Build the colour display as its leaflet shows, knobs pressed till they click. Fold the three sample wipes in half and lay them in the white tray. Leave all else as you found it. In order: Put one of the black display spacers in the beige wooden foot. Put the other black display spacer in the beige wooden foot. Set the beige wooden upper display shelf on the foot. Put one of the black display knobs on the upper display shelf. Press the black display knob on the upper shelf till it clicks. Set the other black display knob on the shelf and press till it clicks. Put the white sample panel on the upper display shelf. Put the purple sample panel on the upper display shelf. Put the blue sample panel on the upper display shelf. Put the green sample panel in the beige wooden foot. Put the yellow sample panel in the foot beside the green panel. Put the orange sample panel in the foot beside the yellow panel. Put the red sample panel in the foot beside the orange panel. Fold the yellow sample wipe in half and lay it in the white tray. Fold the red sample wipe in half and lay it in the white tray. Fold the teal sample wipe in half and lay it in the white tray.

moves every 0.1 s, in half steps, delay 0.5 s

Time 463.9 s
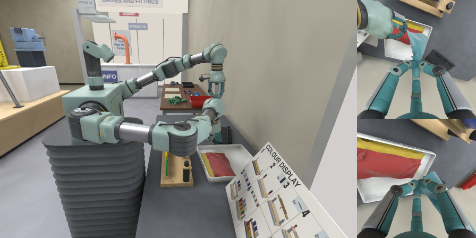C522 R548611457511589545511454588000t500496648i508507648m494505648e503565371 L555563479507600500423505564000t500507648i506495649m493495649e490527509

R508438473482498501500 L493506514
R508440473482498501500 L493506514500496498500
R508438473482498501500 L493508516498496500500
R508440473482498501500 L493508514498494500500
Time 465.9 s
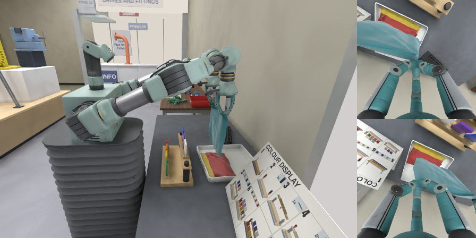C522 R557568435507600502505497600000t500497648i508507648m494505648e497525391 L553570488508600501416506554000t500507648i506494649m493495648e490531523

hold
hold
hold
hold
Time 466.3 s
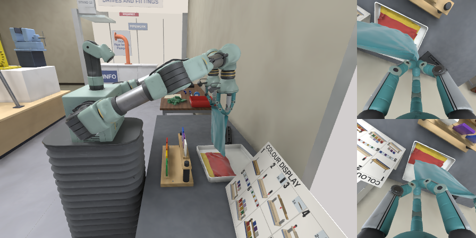C522 R557566434508600500505499600000t500497648i508507648m494505649e496523393 L553570489507600501416506553000t500507648i506494649m493495648e490531524

hold
hold
hold
hold
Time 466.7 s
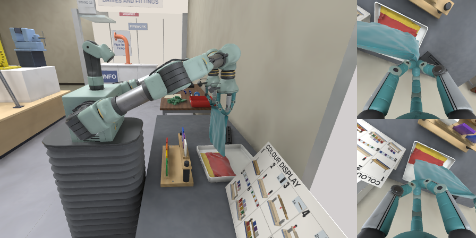C522 R557566434508600500505499600000t500497648i508507648m494505649e496523393 L553570489507600501416506553000t500507648i506494649m493495648e490531524

hold
hold
hold
hold
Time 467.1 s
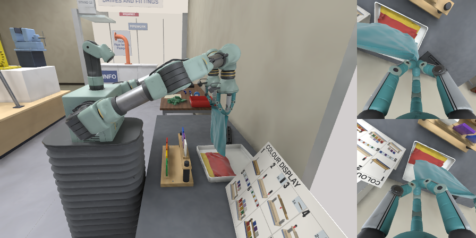C522 R557566434508600500505499600000t500497648i508507648m494505649e496523393 L553570489507600501416506553000t500507648i506494649m493495648e490531524

hold
hold
hold
hold
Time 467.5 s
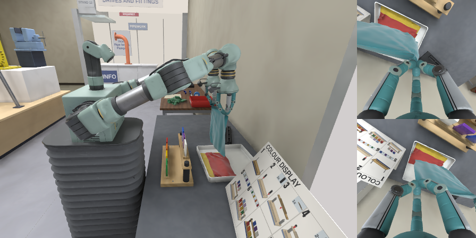C522 R557566434508600500505499600000t500497648i508507648m494505649e497523393 L553570489507600501416506553000t500507648i506494649m493495648e490531524

hold
hold
hold
hold
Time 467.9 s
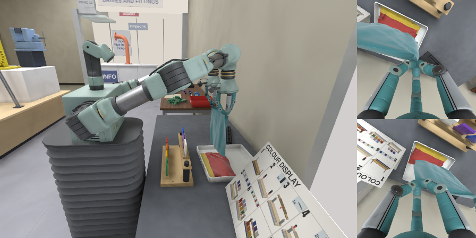C522 R557566434508600500505499600000t500497648i508507648m494505649e497523393 L553570489507600501416506553000t500507648i506494649m493495648e490531524

hold
hold
hold
R494504500 L496506502
R494512500 L494516502
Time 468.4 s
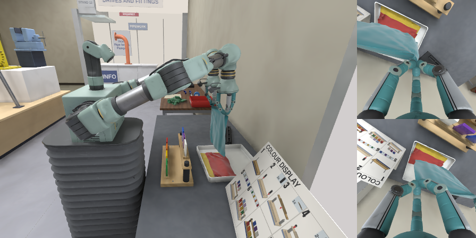C522 R557566434508600500505499600000t500497648i508507648m494505649e497523393 L553570489507600501416506553000t500507648i506494649m493495648e490531524

R492526501 L494530502
R490536501500502500500 L492540501
R490542501 L492548503
R488544501 L492550503
R488544501 L490552503
R488544501500500502500 L492550503498500500500
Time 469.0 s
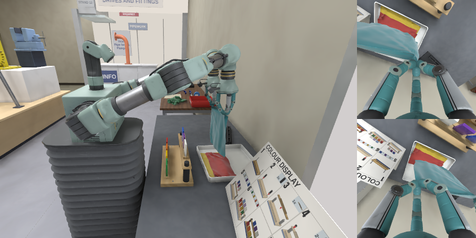C522 R557567434508600500505499600000t500497648i508507648m494505649e497523392 L553571489507600501415506553000t500507648i506494649m493495648e490532524

R488544501 L490552501
R488546503 L492550501
R488544503 L492552503
R488544501 L492552503
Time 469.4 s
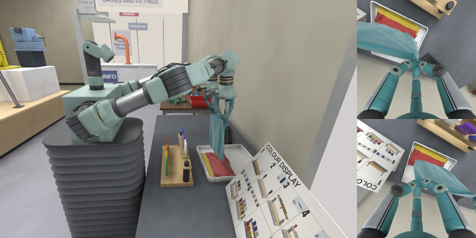C522 R556574435508600500506500600000t500497648i508507648m494505649e498528388 L552580489507600501416506553000t500507648i506494649m493495648e491538529

R490546501 L492552503
R492546501 L494550502
R498548502500500498500 L500550502
R506546500500502496500 L508550501500500498500
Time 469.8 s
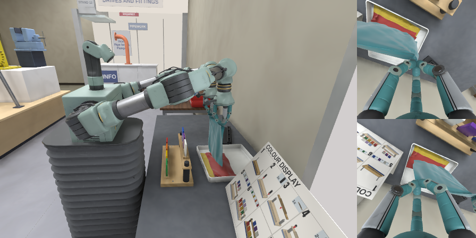C522 R554582435507600500506500600000t500497648i508507648m494505649e500531385 L551588489507600500416506553000t500507648i506494649m493495648e492544533

R514544501 L516546501500500496500
R522542500500500494500 L522544502500500494500
R528538500501500492500 L528538502501500492500
R532534500501500488500 L532536502501500488500
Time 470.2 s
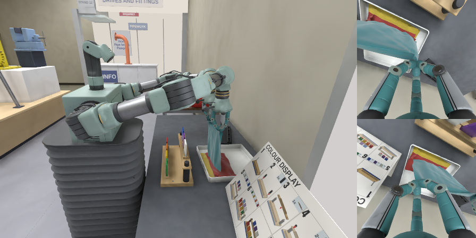C522 R553589435507600500506500600000t500497648i508507648m494505649e501535384 L551595490507600500416506553000t500507648i506494649m493495648e492548535

R534530500501500486500 L534532500501500486500
R536530501501500486500 L536532501501500486500
R538530501501500488500 L538532503501500486500
R538530499501500488500 L538530503501500486500
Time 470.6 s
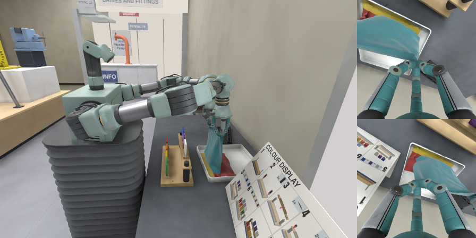C522 R555596436509600500506500600000t500497648i508507648m494505649e502540383 L553603490509600500416508553000t500507648i506494649m493495648e493553535

R538530499499500486500 L538530503501500486500
R538530499499500486500 L538530503501500486500
R538530501499500486500 L538530501501500488500
R538530501501500486500 L536530501501500488500
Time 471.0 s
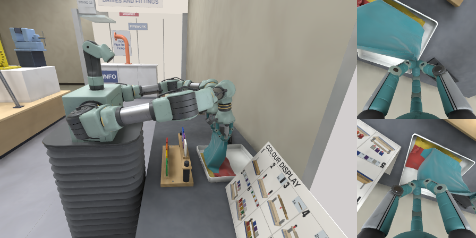C522 R562602436516599501506499600000t500497648i508507648m494505649e504545385 L560610490516599500416513553000t500507648i506494649m493495648e495559533

R538530501501500486500 L538530501501500488500
R538530499501500486500 L536530503501500486500
R538530501501500488500 L538530501501500486500
R538530501501500488500 L538530503501500486500
